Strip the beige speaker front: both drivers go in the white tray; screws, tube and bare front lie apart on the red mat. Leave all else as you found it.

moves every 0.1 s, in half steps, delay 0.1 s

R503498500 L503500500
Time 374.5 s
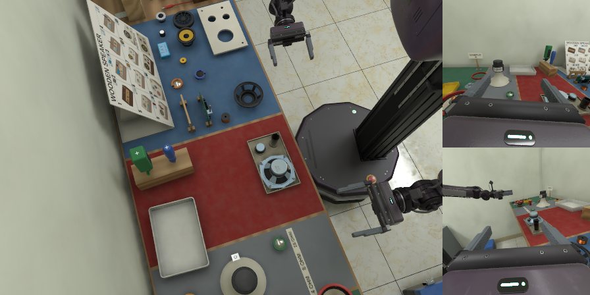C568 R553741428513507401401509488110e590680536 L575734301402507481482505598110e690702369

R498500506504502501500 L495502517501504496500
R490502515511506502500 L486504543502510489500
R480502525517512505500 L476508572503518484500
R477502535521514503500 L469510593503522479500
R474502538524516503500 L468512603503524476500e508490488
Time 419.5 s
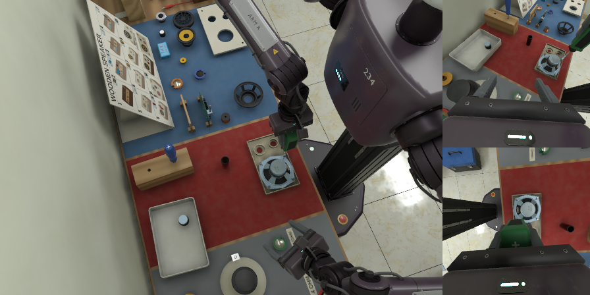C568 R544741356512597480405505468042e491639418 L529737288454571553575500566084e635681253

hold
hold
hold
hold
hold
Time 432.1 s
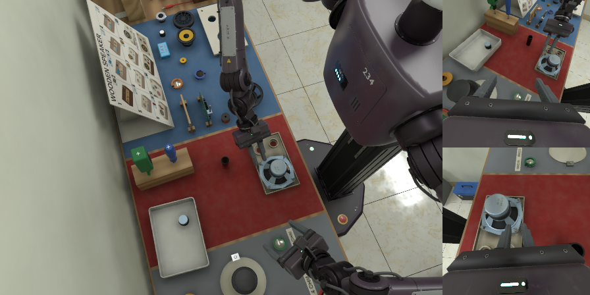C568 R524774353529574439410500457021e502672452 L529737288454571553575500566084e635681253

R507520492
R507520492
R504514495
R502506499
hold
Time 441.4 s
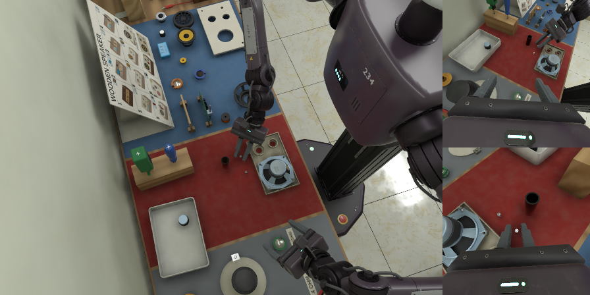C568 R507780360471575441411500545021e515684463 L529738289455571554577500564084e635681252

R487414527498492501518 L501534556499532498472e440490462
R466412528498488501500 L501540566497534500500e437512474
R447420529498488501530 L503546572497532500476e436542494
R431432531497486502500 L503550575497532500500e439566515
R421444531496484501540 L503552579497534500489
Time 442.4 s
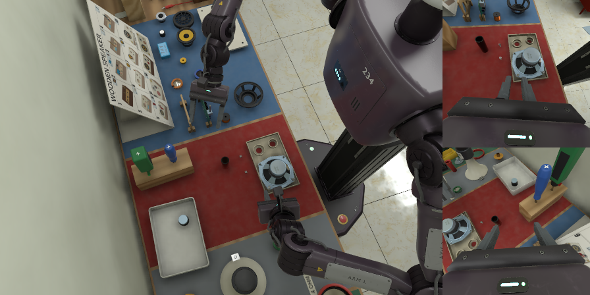C568 R477747376483572433403500524075e523659479 L529764325495574567600500507021e601700253

R461518514497488502500 L505538524500512500500e470516517
R483514507 L507526512500506500500e481506509
R498504501500498500500 L505516506e484498499
L502508503e490498497
L502502499
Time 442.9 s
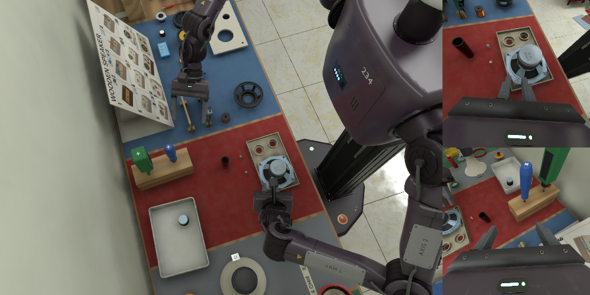C568 R466750380489570430401500516085e519660476 L530773332503574567600500495021e592702255

hold
hold
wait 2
R504498499
R505498496 L503498498
hold
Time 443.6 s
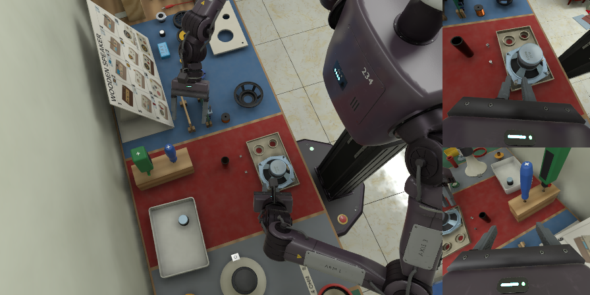C568 R466750380489571430401500516085e519661476 L530774332503574567600500495021e592702255

hold
hold
L504510505e489496498
R503498500 L504522509e480494497
L503522508e480494497
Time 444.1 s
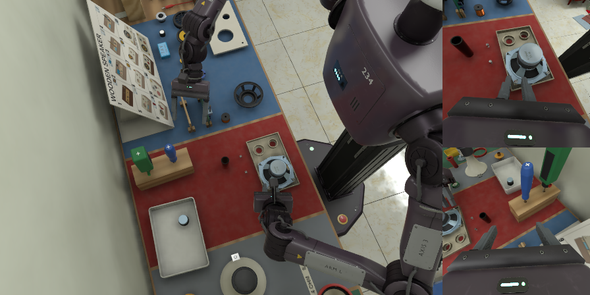C568 R466750379489571430401500516085e519661476 L530775332503574567600500495021e592702254

L504514505500500500500e484496499
L504508502
hold
hold
L502498499500500500479
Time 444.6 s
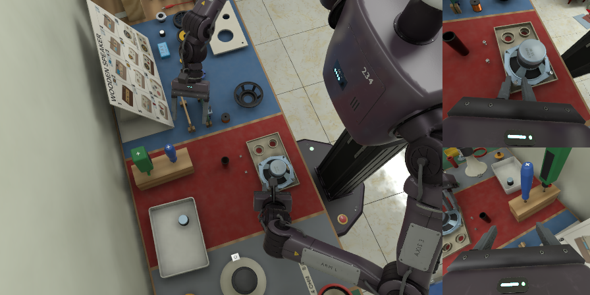C568 R467750379489571430401500516085e519660476 L530779333503574567600500495021e589701254

hold
hold
hold
hold
hold
hold
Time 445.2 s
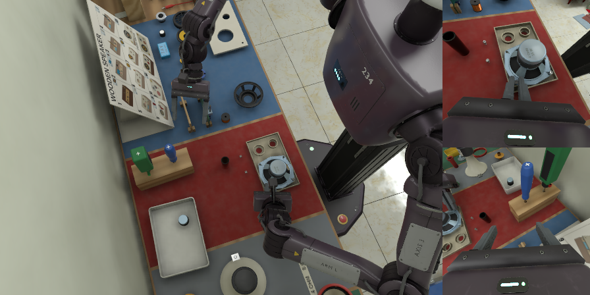C568 R467750379489571430401500516085e519660476 L530778333503574567600500495008e589701254

hold
L503490500
L501478502
L486468505500496500500
L468466511500490500500
L441476521500482500500
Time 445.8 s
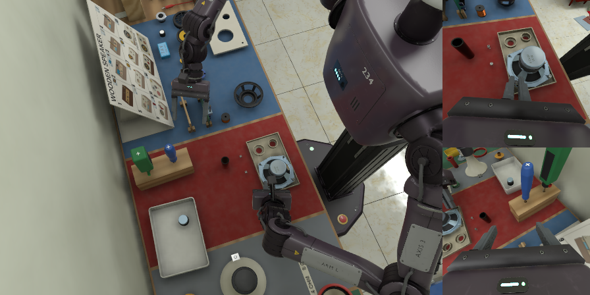C568 R467750379489571430401500516085e519660476 L528773334501574567600500498008e589700253

L418492530500476500500
L416508531500474500500
L427520526500476500500
L453528517498484501500
L476530508500492503500
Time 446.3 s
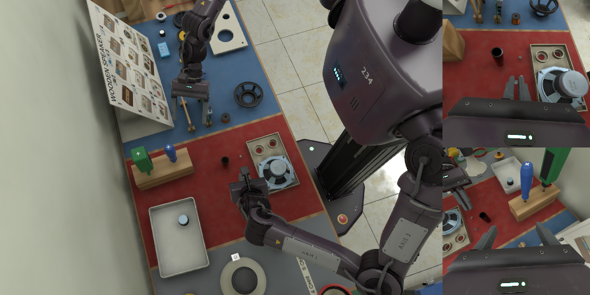C568 R466750379489571430401500516085e519660476 L508775342488574566598499518008e580705260

L491528501
L502522499
L503516498
L502512499500500500513
L503506500
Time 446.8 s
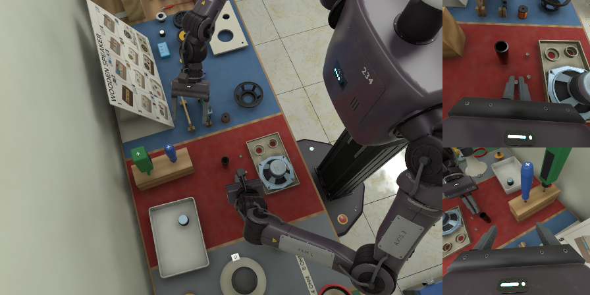C568 R467750379489571430401500516085e519660476 L505781342486574565598500521008e579707264

hold
hold
hold
hold
L504482492
L507462485500498500500
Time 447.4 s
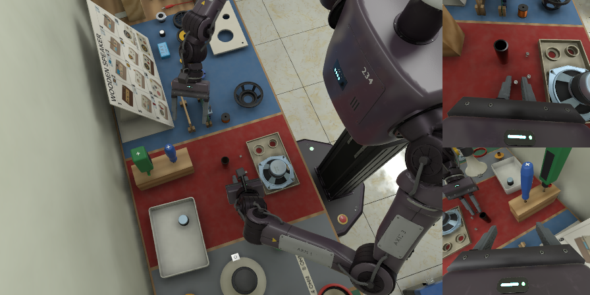C568 R466750379489571430401500516085e519660476 L506781342486574565598500521021e578707264

L520442480500494500500
L541434478500490500500
L561440482500486500500
L579450489500480500500
L590464494500474500500e597462466
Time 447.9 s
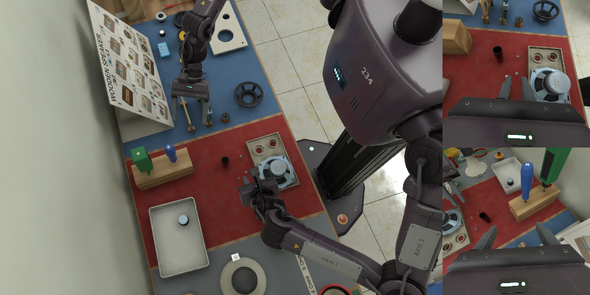C568 R466750379489571430401500516085e519660476 L516766337480575563595500530021e589701255

L594478496500474500500
L596492499500474500500
L594504500500472500500
L590522504500474500500
L579536507500476500500
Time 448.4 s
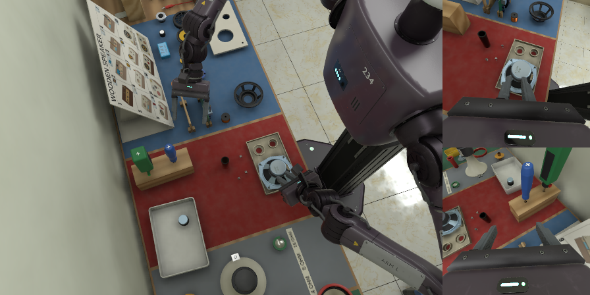C568 R467750379489571430401500516085e519660476 L541763336465575556585500553021e614687246

L553540508500482500500
L526540508498490501500
L509530509
L502518506
L501510502
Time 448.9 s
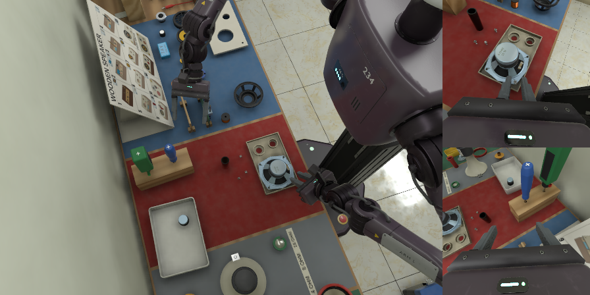C568 R467750379489571430401500516085e519661476 L551772338459576551578500562021e622686249

hold
hold
hold
L497510502
L494520505502500499500
L495520504
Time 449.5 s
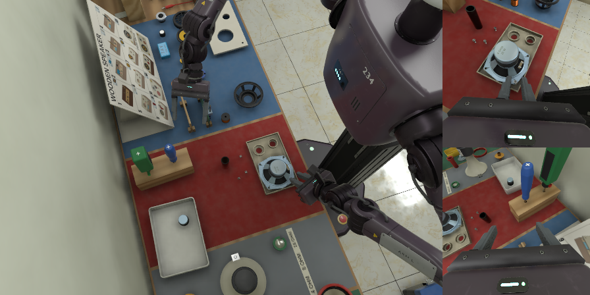C568 R467750379489571430401500516085e519661476 L551774339459576551578500562021e622688250

L497514502
L501508502
hold
hold
L500500500500500500479
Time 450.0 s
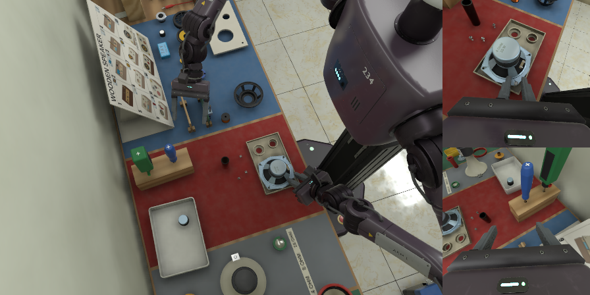C568 R467750379489571430401500516085e519661476 L550778340459575552578499562021e622691251

hold
hold
hold
hold
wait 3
L503490500
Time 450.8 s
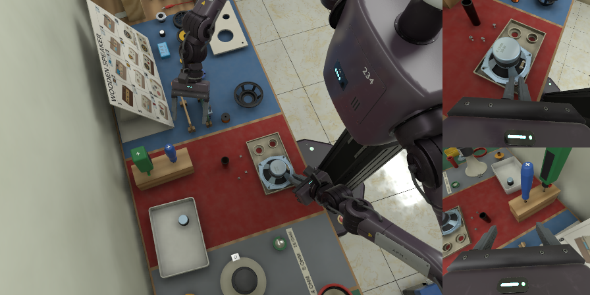C568 R467750379489571430401500516085e519661476 L549778340459575552578499562008e622691252

L503480498500498500500
L502474489500492500500
L500476473500486500500
L498488447500478503500
L500504426500470503500
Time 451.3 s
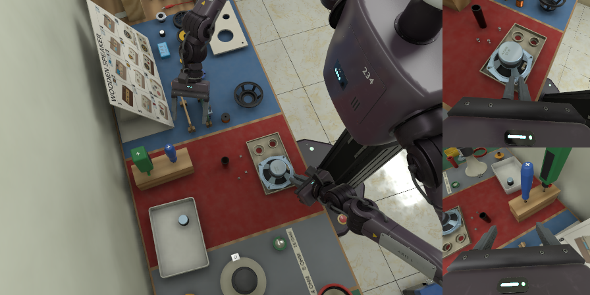C568 R467750379489571430401500516085e519661476 L549773337457576549574499567008e623687249

L500518436500472500500
L501526460500480500500
L500528483
L502524496500496500500
L502518499
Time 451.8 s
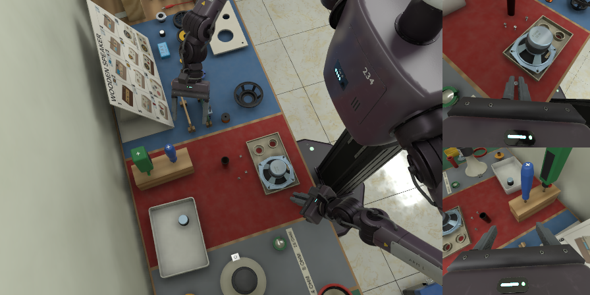C568 R467750379489571430401500516085e519661476 L549778323447575539559500580008e625682247

L503514500500500500513
hold
hold
hold
hold
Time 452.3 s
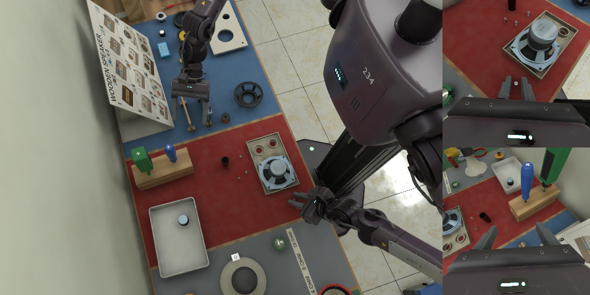C568 R467750379489571430401500516085e519661476 L549782323447575539559499581021e625684249

hold
L508482497
L512462493500502500518
L510452500500510500500
L503450510500518503540
L489448533500524503540
